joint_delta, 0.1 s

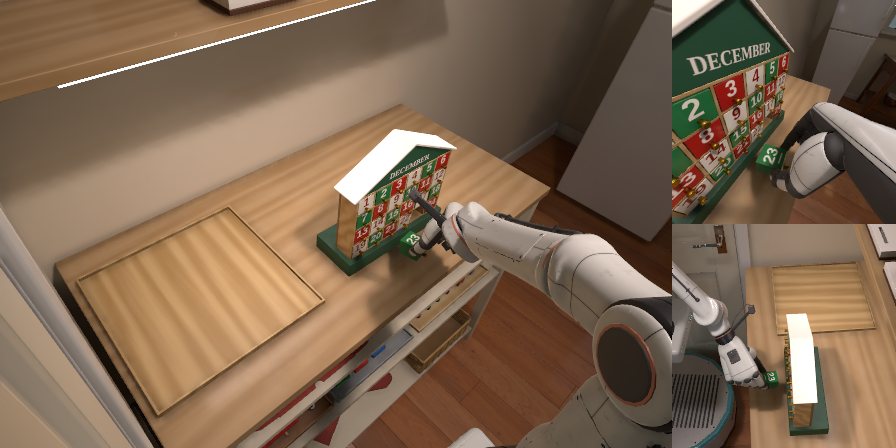R joints 30 -5 132 -47 17 87, 529 -267 89, 41 13 -91, 27 -96 -2, 22, tips 21 36 177, 21 95 178, 9 64 89, -14 61 79, -31 59 72. Torso joints 448. Base. Camera 89 345 852, 55 -44 -71, -58 -81 6

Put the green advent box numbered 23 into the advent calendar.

R532558451349485693485t502527493i504474492m500500500r500500500l501500500 B500500500
